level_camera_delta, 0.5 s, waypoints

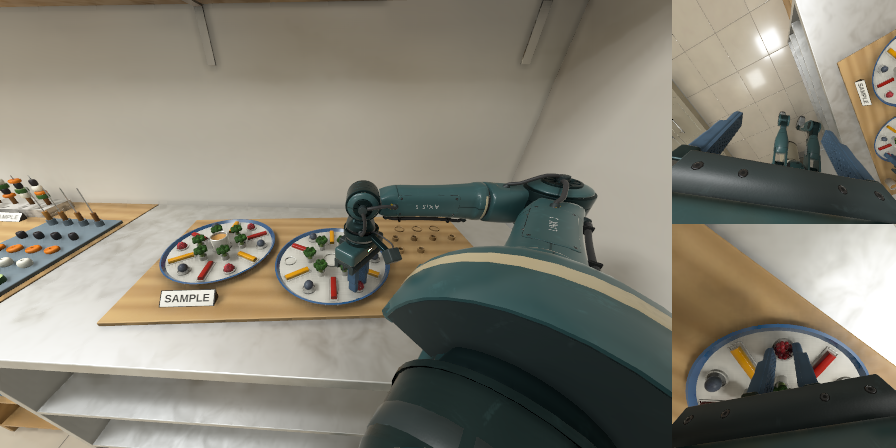R 51 388 374, 1 100 -1, -66 0 -75, 24. L -507 57 55, 0 100 0, 66 0 76, 110. Base. Head -49 32. Camera 426, 0 52 85, 100 0 0

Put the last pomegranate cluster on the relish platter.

R500497500500500500515 L500500500 B500500500
